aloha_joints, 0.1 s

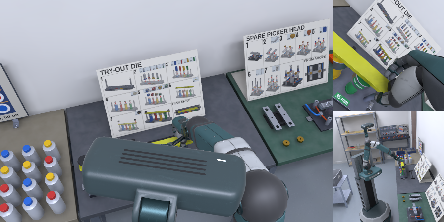R joints -44 7 120 15 -1, 410 356 189, 1 0 -100, 72 70 1, 40, tips 17 21 124, 21 74 125, 5 77 126. Torso joints 625. Base. Camera -201 78 1166, 56 30 -77, 46 -89 -1
[-0.764, 0.128, 2.091, 0.270, -0.013, 0.42, 0.017, 0.021, 0.124, 0.021, 0.074, 0.125, 0.005, 0.077, 0.126, 0.625, 0.000, 0.000, 0.000]

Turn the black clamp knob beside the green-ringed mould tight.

[-0.698, 0.125, 2.093, 0.277, -0.007, 0.41, 0.015, 0.020, 0.124, 0.021, 0.074, 0.125, 0.004, 0.075, 0.125, 0.625, 0.000, 0.000, 0.001]
